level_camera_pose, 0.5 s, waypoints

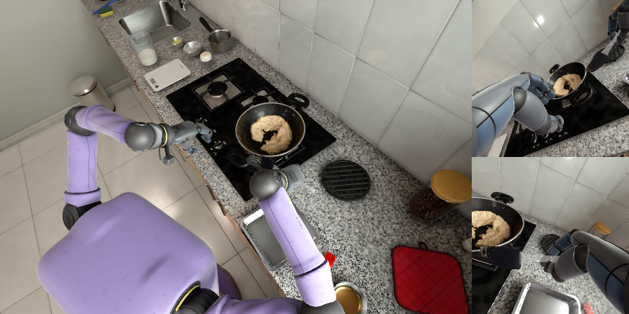R 63 702 371, -13 96 26, 92 1 40, 0, tips 17 39 103, 26 41 105, 7 41 105. L -192 638 472, 17 98 12, -71 21 -68, 36, tips 17 -17 105, 26 -68 106, 7 -68 106. Camera 891, -10 83 54, 99 12 0
R516675343487596526592501540000t500500500i500500500m500500500 L452659368517598512429521432036t500500500i500500500m500500500

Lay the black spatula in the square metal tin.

R517696321473594519560501580000t503523488i500482489m500491495 L458669365542587527429550450042t499506500i500499500m500499500
